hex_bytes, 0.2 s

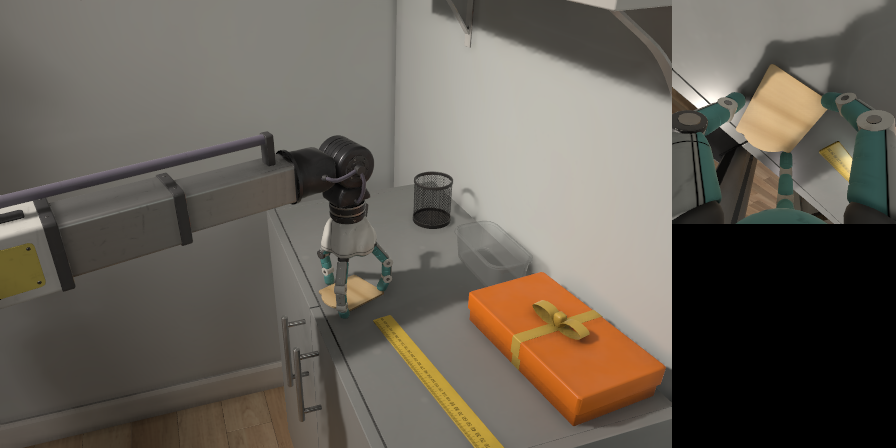R 8 615 871, 2 100 0, 69 -1 -72, 98, tips 0 -56 147, 48 27 147, -50 33 147. Camera 1430, -2 48 88, 100 3 0

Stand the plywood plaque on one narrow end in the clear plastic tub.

7F17E67FF7FC8029C45188008008008008008008077F27FF
